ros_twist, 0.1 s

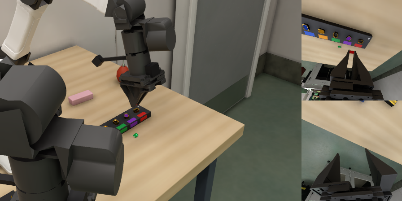R 397 -295 972, -3 2 -100, -5 100 2, 75. L 469 177 917, 20 -12 -97, 52 86 0, 13. Camera 604 -558 1400, -11 84 -54, 99 14 2

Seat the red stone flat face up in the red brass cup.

right_twist: {linear: {x: 0.000, y: 0.000, z: 0.000}, angular: {x: 0.00, y: 0.00, z: 0.00}}
right_gripper: {position: 0.075}
left_twist: {linear: {x: 0.005, y: 0.099, z: -0.051}, angular: {x: 0.10, y: 0.16, z: -0.14}}
left_gripper: {position: 0.012}
